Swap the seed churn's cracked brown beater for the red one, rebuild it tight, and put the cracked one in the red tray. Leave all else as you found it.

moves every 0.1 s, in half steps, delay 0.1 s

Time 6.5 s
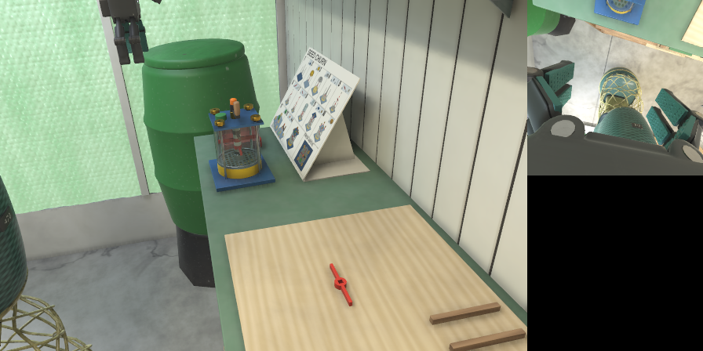C528 R424552494500600500517500401112e402475377

hold
B503500506
B510500521
R501502504 B517501538
B521501549
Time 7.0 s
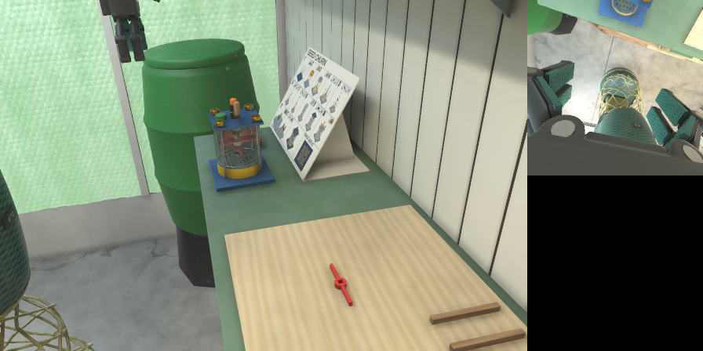C528 R423552501500600500522500403112e409475384

B521501548
B517501538
B510500520
hold
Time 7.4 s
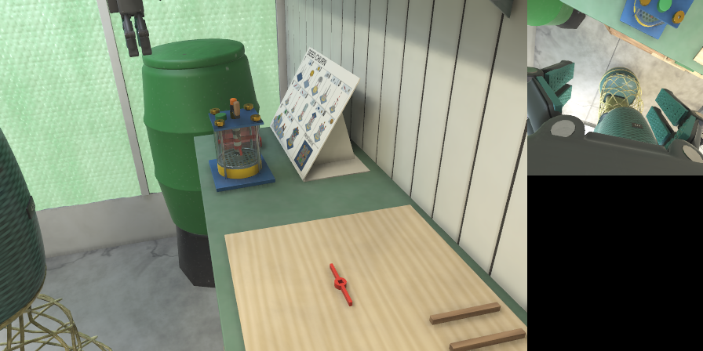C528 R421553515500600499533499406112e418475395

R499498496
hold
hold
R500500500
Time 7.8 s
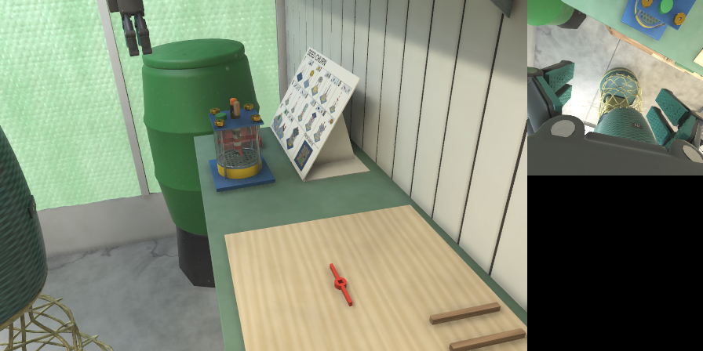C528 R421552515500600500533500406112e419475396

hold
hold
hold
R517506501500488500460
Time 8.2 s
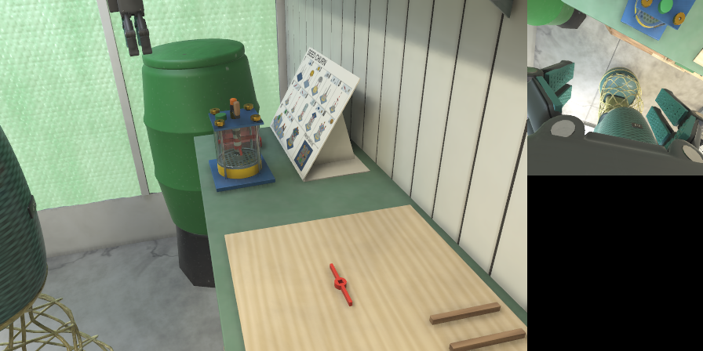C528 R421552515500600500533500406112e419475396

R537512498500472500460
R567522499500450500460
R590530498500432500470e592560493
R602534498500424500500e602574490
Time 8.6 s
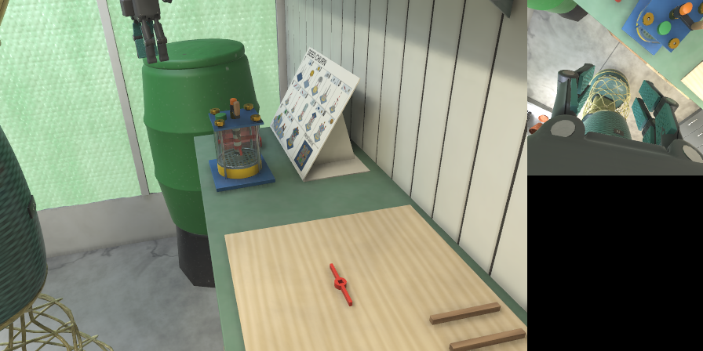C528 R431556514500600500557500418066e427479395

R606536496502420499500e594576492
R606536496502418499500e584576493
R605534499499420498500e577576496
R602534498499422498500e567574499
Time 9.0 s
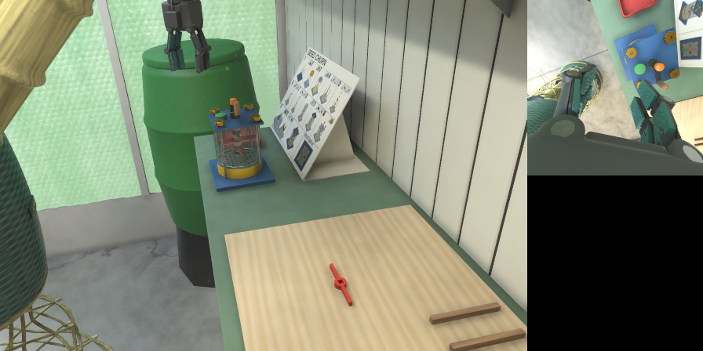C528 R454563513499600500594501465064e447495393

R594532498499426498500e556566498
R575526498501442497500e542552499
R554518499502458499500e527536499
R532510500500474500500e515522501
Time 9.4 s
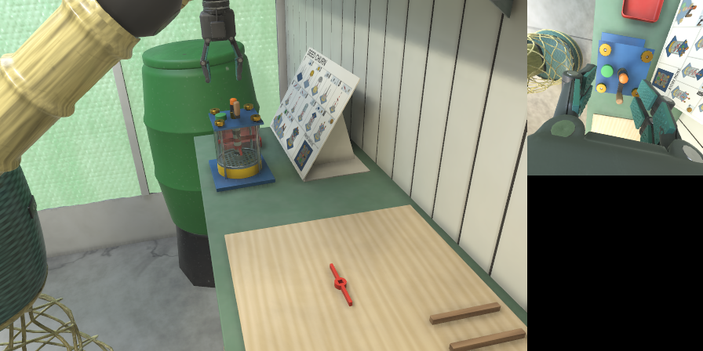C528 R473570513499600500599500513064e460510393

R517504501499486498500e509512501
R506500500499494498500e503504501
R500500500
hold
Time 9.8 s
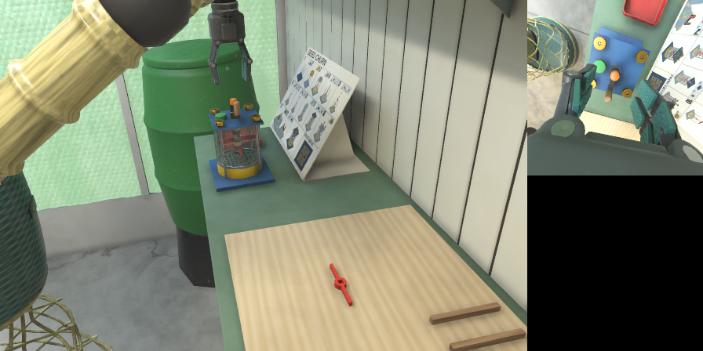C528 R476571513500600500597500523064e463513393

hold
R500512500500500500471
R500526500
R500542500
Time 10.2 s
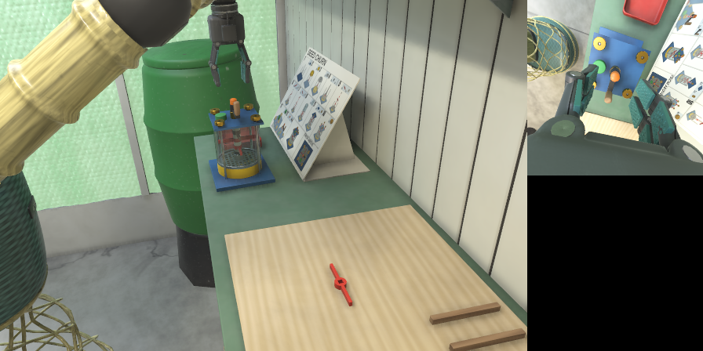C528 R476572513500600500597500523050e463514393

R498550501e512518498
R498546501e512518498
R500534500e510512499
R498522501e506508498
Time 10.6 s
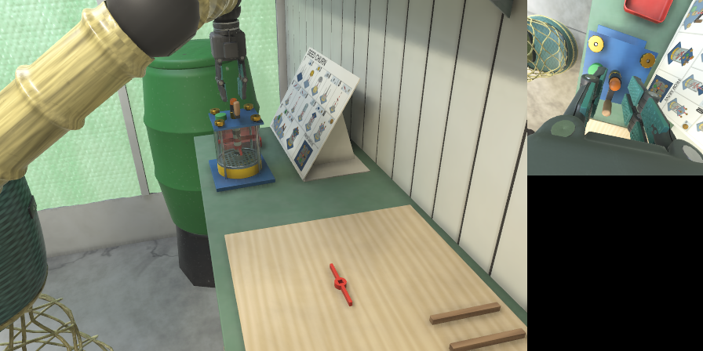C528 R476582513500600500597500523035e465517393

R498514501e504506499
hold
hold
R500498500499500498465
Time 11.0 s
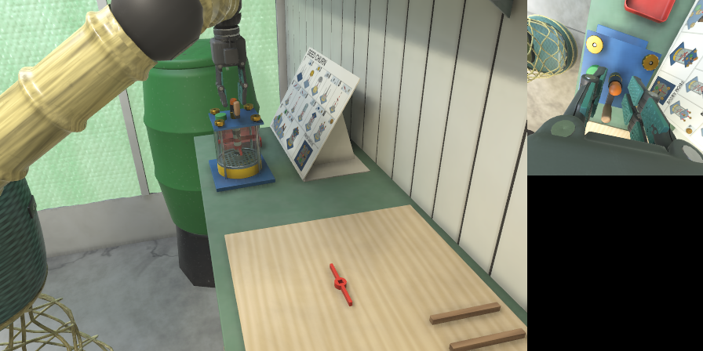C528 R476585513500600500597500523035e466518393

hold
hold
hold
hold
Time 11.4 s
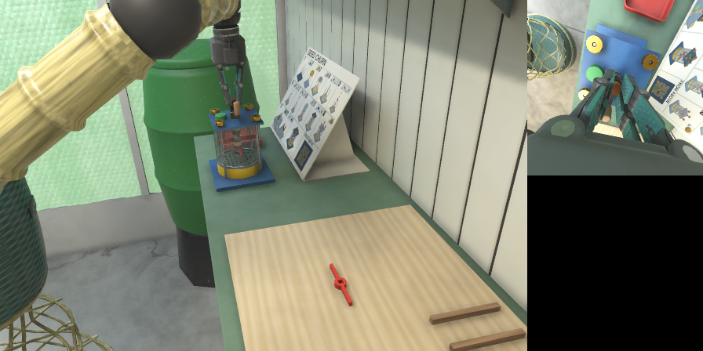C528 R476585513500600500597500523013e465518393

hold
R500482500
R501466496
R503458478
R506460454e499490452
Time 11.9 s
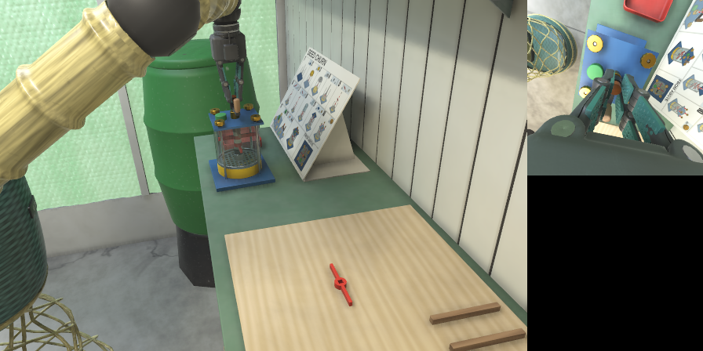C528 R476580512500600500597500523013e464515391

R513478424e506498422
R518496401501500502500e506502403
R521502390e503506394
R521506390e501512394
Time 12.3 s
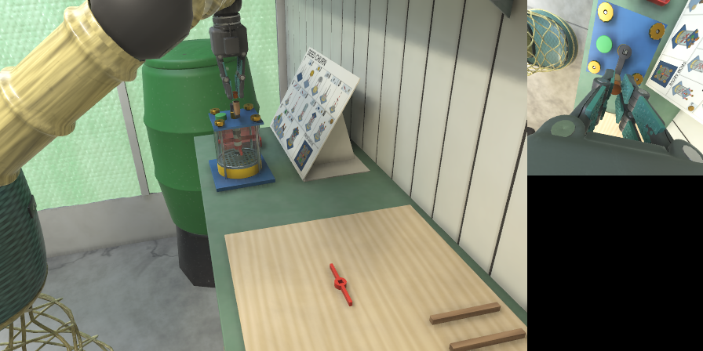C528 R479576498501600501597499523013e465515378

R519520393e500518399
R519536397e502524403
R517554404e502532411
R517568410e502538417
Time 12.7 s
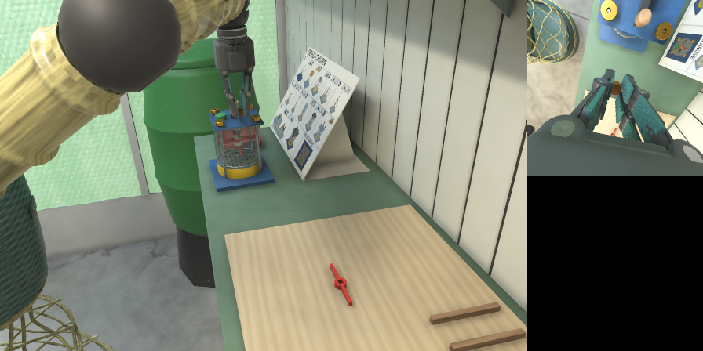C528 R483581475500600501597500523013e465519355

R515576417e502542423
R516576421e501542426
R516578421e498544429
R514578422e496546430
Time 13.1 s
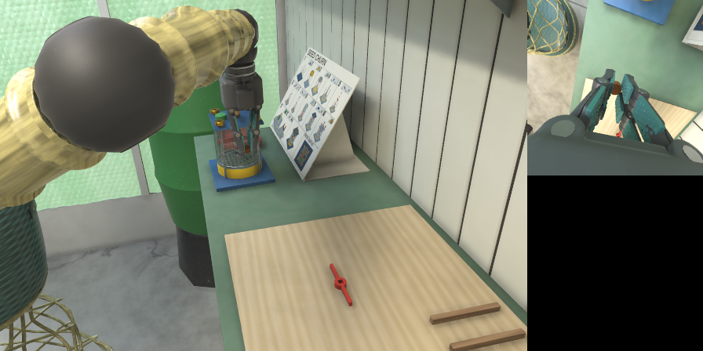C528 R486596456500600500597500523013e465527337

R514580422e494548430
R513580424e491546435
R509586438e496548449
R507588458e501544466
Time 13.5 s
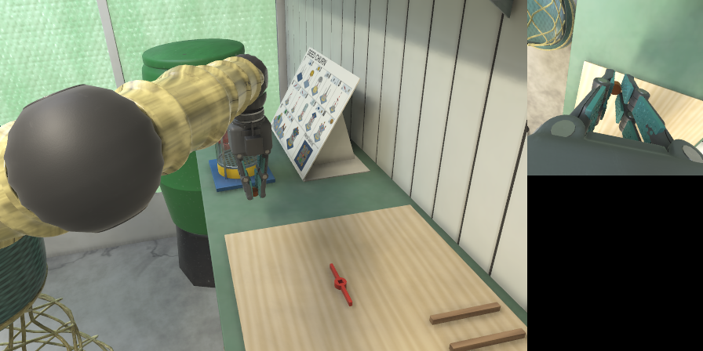C528 R490616437500600500597500523013e463540320

R504578480e506532487
R502558493e508522497
R500534500e507514502
R500518500
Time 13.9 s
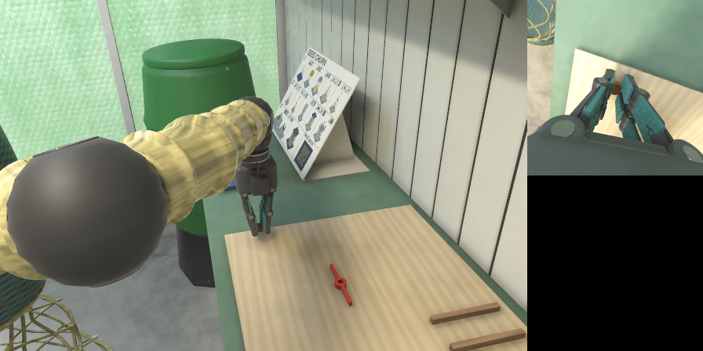C528 R490630433500600500597500523013e464545318

R498508501
hold
hold
hold
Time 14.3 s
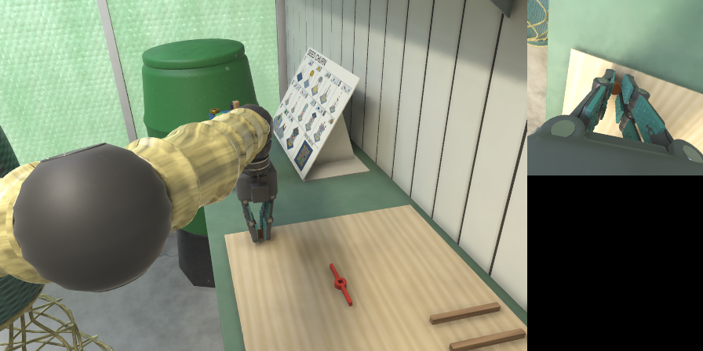C528 R490633433500600500597500523013e465546318

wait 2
R500502500
R500506500
R500508500
R499506503
R500500500
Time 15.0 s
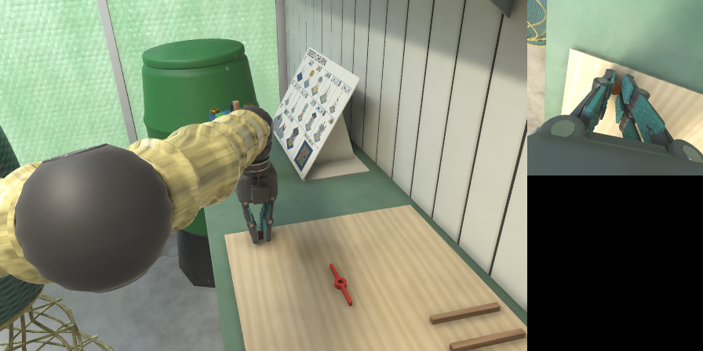C528 R490634433500600500597500523013e465547318

R500500500
hold
hold
hold
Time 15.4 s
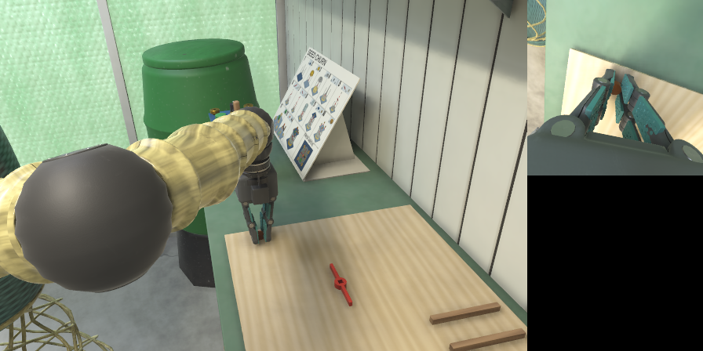C528 R490634433500600500597500523013e465547318

hold
R499500503500500500522
hold
hold
hold
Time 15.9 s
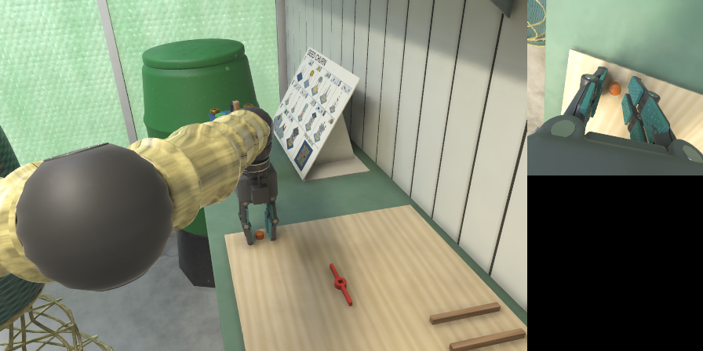C528 R490634433500600500597500523036e465546319

hold
R500488500
R500468500
R498440507
R496414518e490466508
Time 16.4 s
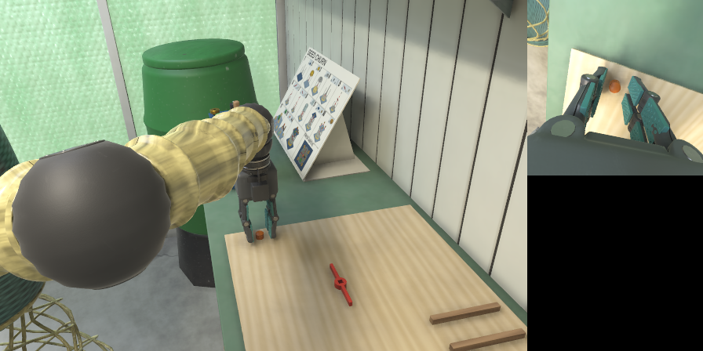C528 R491631433500600500597500523035e464545318

R492404539e496458527
R488406559e503452547
R487414574e507450565
R485418583e507452573
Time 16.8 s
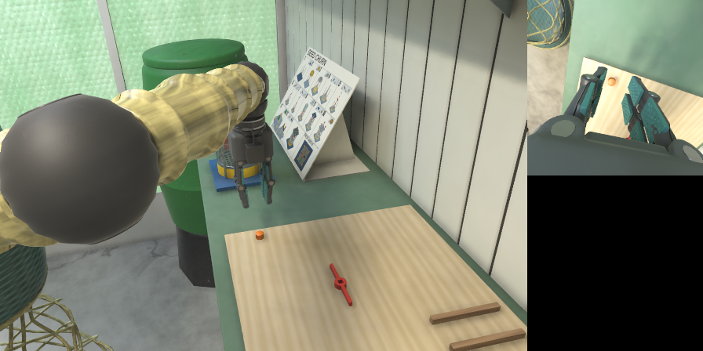C528 R489612440500600500597500523035e464536324

R483420583e506452574
R485418583e504454575
R485420583e502456575
R484422585e499458578
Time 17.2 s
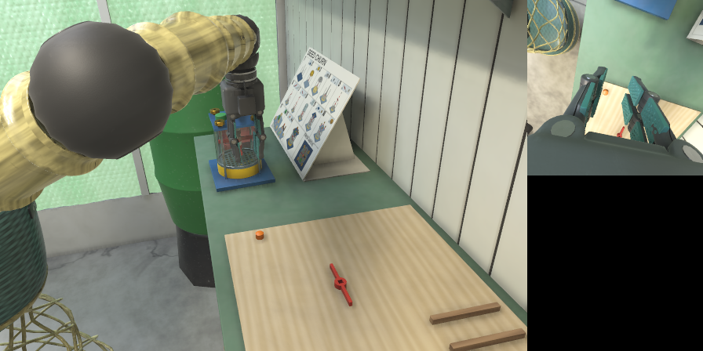C528 R486592460500600500597500523035e465523344

R481432590e499462585
R480444597e499466591
R480462606e499474599
R479480610e499482606
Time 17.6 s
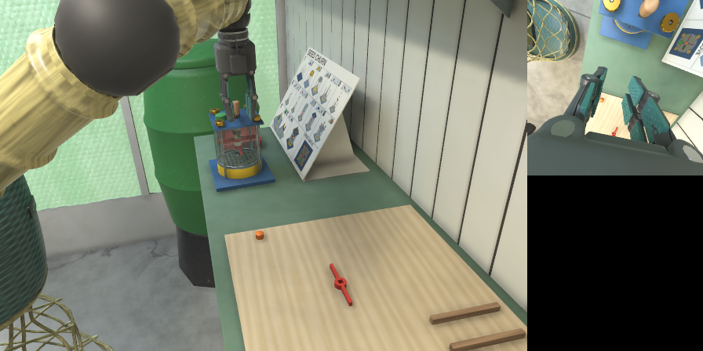C528 R482578480500600500597500523035e465516364

R480492612e499490606
R479496610e498496604
R482500592e495500588
R485504570e495502567
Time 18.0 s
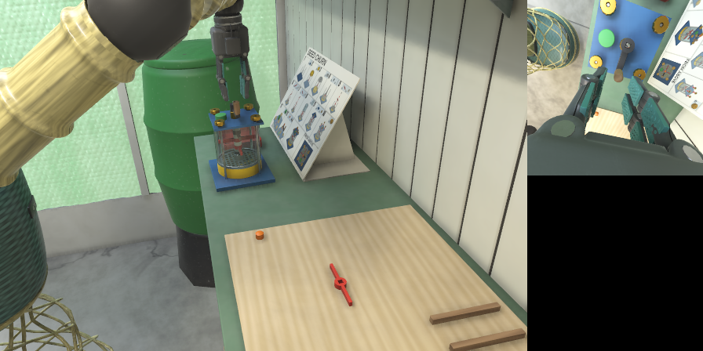C528 R478576504500600499597500523035e464515386

R492502545e497502543
R496500527
R498500513
hold
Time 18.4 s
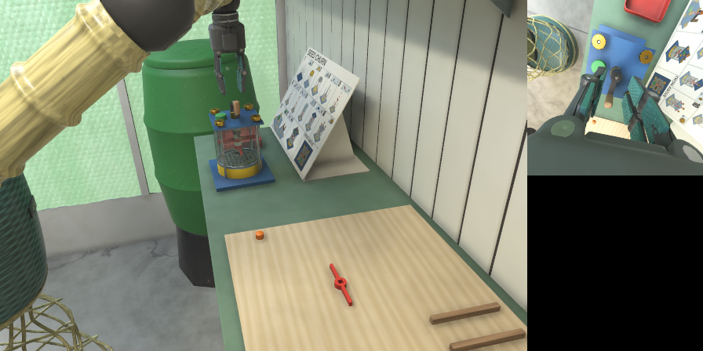C528 R476576513500600500597500523035e464515393

hold
R499502498
R499518498
R499536498
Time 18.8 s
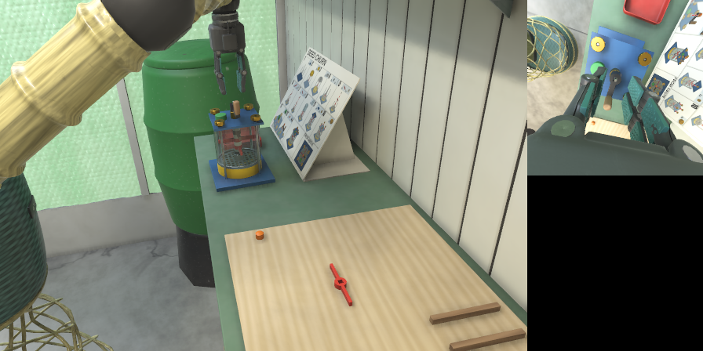C528 R476577513500600500597500523035e464515393

R502550499e512520498
R500552500e515522499
R500540500e511516501
R500520500e504508499
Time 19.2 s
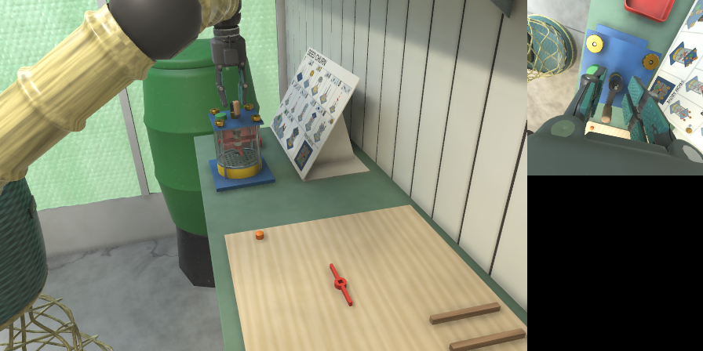C528 R476586513500600500597500523035e466518393

R498508501
hold
R500500500500500500465
hold
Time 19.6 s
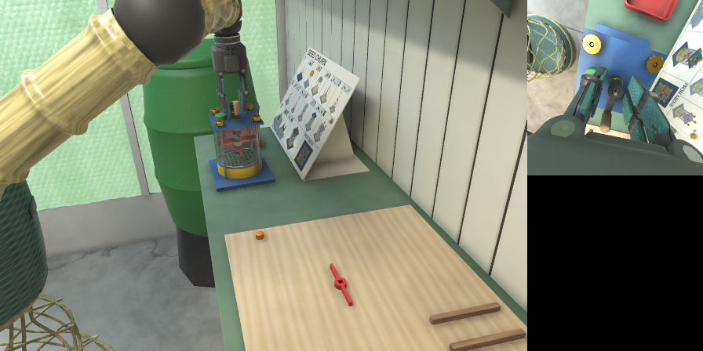C528 R476589513500600500597500523035e466519393

hold
hold
hold
hold
R498480501
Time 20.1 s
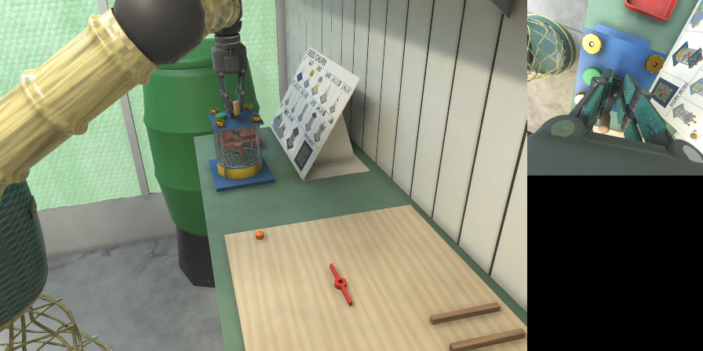C528 R476589513500600500597500523018e466519393

R499458498
R499444492e491480490
R500444481e493482479
R505464452e497486453
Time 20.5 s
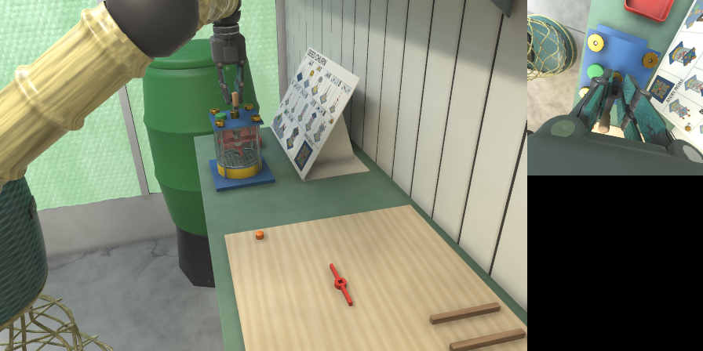C528 R476580512500600500597500523018e464515390

R508486422e501494422
R510496396e502500398
R510500385e501504388
R512508382e498510385
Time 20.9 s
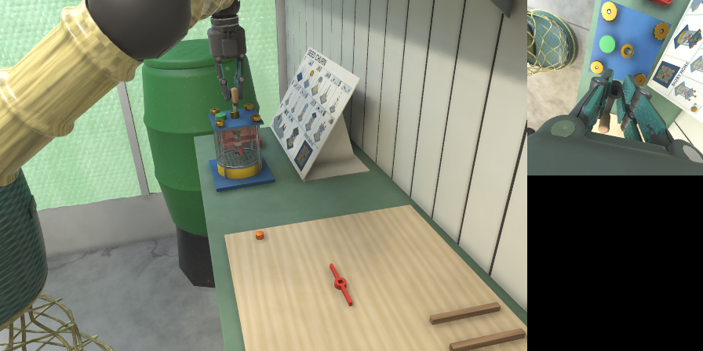C528 R478577497500600501597499523018e464515376

R512516382e496514387
R511530387e496524392
R508544392e496530398
R508562398e496538404
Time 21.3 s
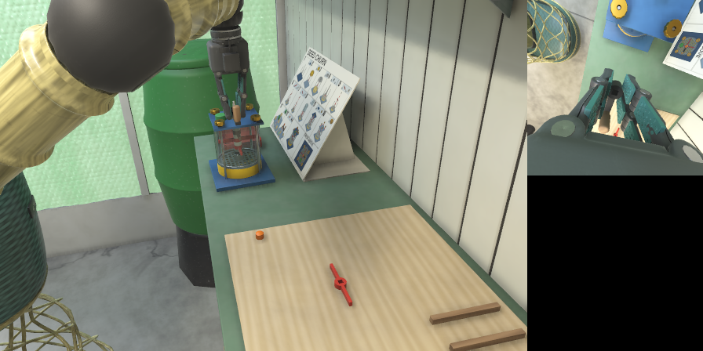C528 R480582469500600501597500523018e463520346

R510568404e495542409
R509572406e492546412
R509572406e488548413
R507572407e486550414
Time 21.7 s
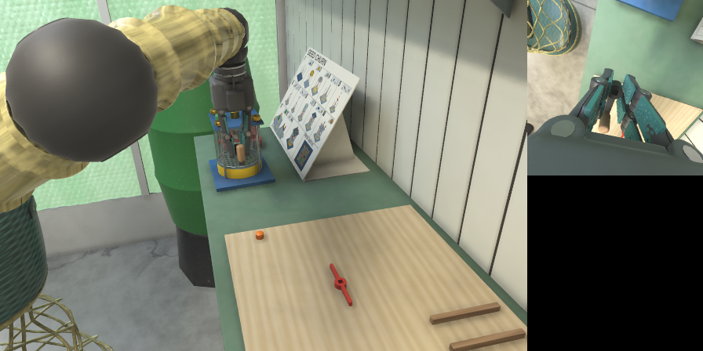C528 R482597448500600501597500523018e461530326

R507572407e483550415
R510574408e479552416
R509576413e476554422
R506584430e482550441
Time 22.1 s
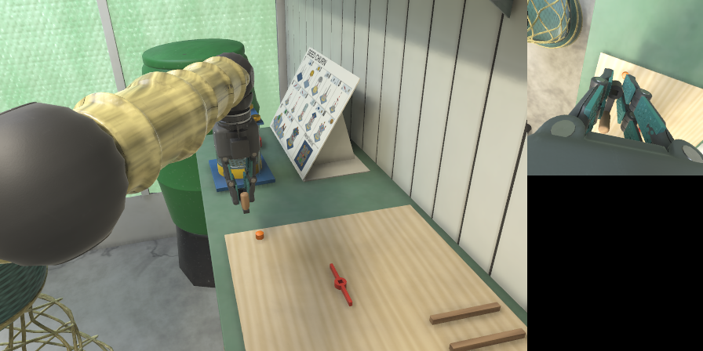C528 R483610430500600501597500523017e458538313

R503588453e494546462
R501576478e503534484
R500558494499500498500e508524497
R499534503
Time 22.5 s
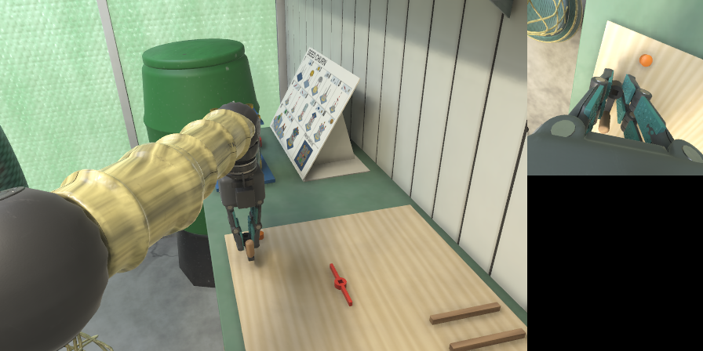C528 R484628419500600500597500523017e456548304

R499518503
hold
R500502500
hold
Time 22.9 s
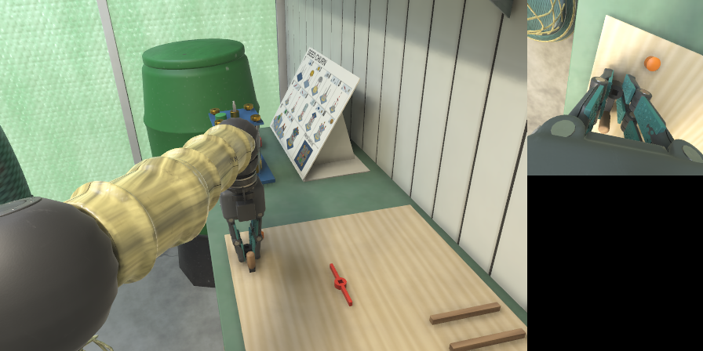C528 R484634419500600500597500523017e457550304

hold
R498500501500500500517
hold
hold
hold
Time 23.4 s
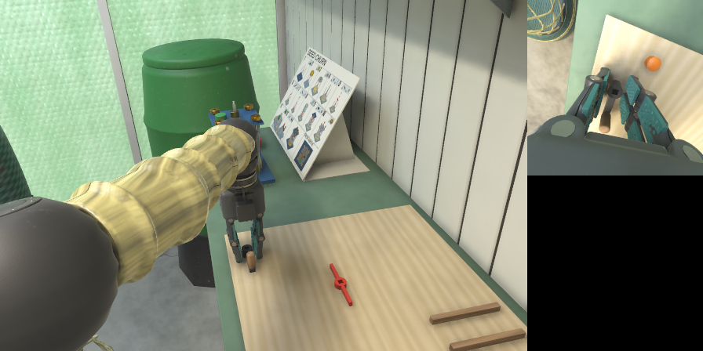C528 R484634419500600500597500523035e457550304

R501496502500502500500
R501480502500512500500
R499458503500526500500
R498428513500548500500
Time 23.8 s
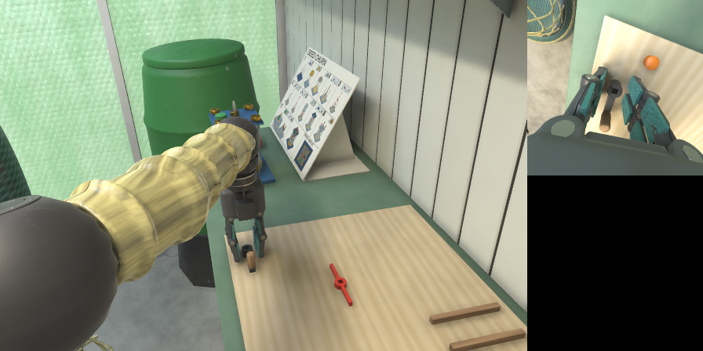C528 R484632419500600500598500519035e457549304

R500408532500566500500e496450525
R503410560500574500500e509442552
R505422585501578502500e518432580
R507430597501578502500e521430594
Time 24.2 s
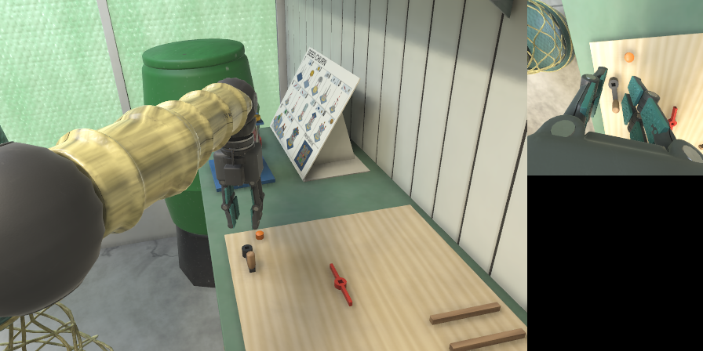C528 R485615425501600500597499475035e456539309

R505430599500578500500e516430598
R505432597500578500500e508430601
R505432599500580500500e500430601
R505434599500580500500e495434601
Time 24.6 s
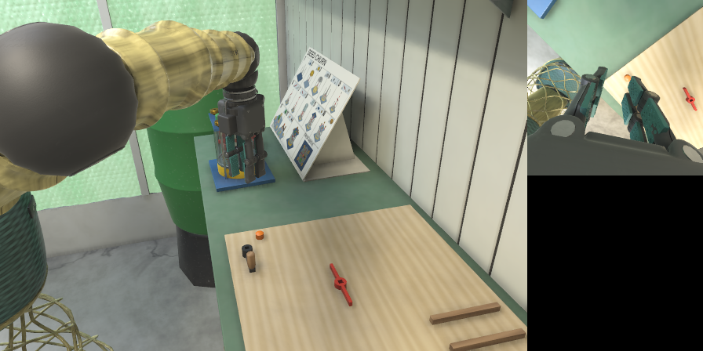C528 R486600446500600500567499426035e460523330

R505432599500578500500e489436601
R504436600502578499500e485440602
R505444604502578499500e480444606
R507458609502578499500e481452614
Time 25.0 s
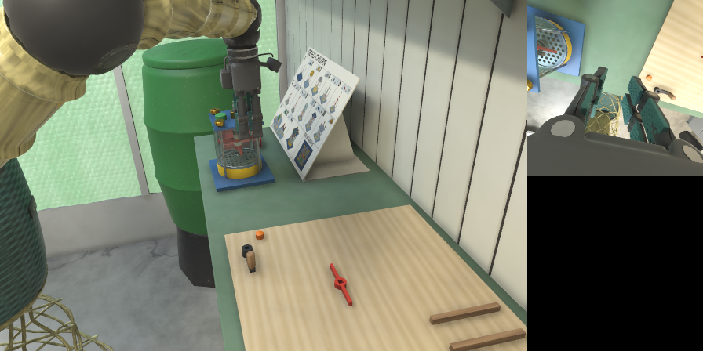C528 R488586468500600499514499401035e458509353

R506470614500578500500e481460620
R505486612500576500500e481470620
R505498606502570499500e480480612
R505514578501556497500e484492585
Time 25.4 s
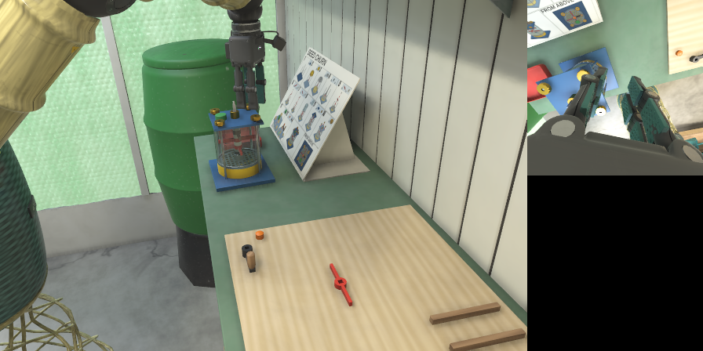C528 R489579494499600499451499413035e453500385

R504524549501542497500e491498556
R503524522502526499500
R502518506502514499500
R500510500502506499500
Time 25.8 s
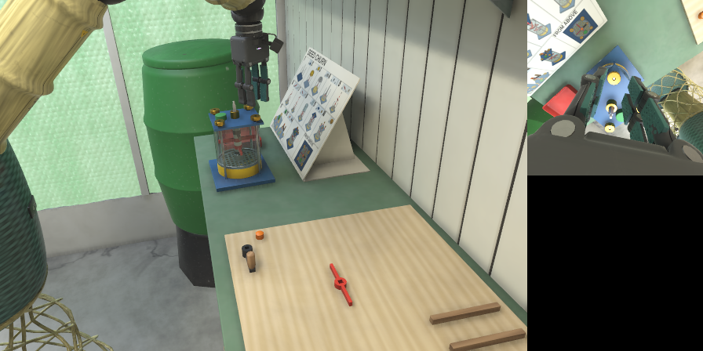C528 R490583504500600499430499429035e452500393

hold
R500500500500500500500
hold
R500500500500502500500
R498502501500512500500
